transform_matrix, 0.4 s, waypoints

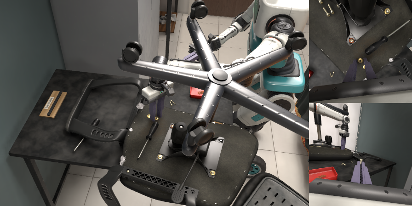R 453 169 828, 58 82 0, 82 -58 0, 4. L 505 556 837, 1 7 -100, 61 79 6, 26. Base. Camera 338 1448 1845, 13 -69 -72, -98 -21 2
right matrix: 0.002 0.815 0.579 0.453 0.004 -0.579 0.815 0.169 1.000 0.001 -0.004 0.828; gripper: 0.004
left matrix: -0.791 0.612 0.013 0.505 0.611 0.788 0.066 0.556 0.030 0.060 -0.998 0.837; gripper: 0.026
base: 0.000 0.000 0.000

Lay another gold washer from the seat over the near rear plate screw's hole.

right matrix: 0.002 0.815 0.579 0.454 0.004 -0.579 0.815 0.169 1.000 0.001 -0.005 0.828; gripper: 0.000
left matrix: -0.785 0.619 0.016 0.505 0.618 0.784 0.058 0.556 0.023 0.055 -0.998 0.834; gripper: 0.013
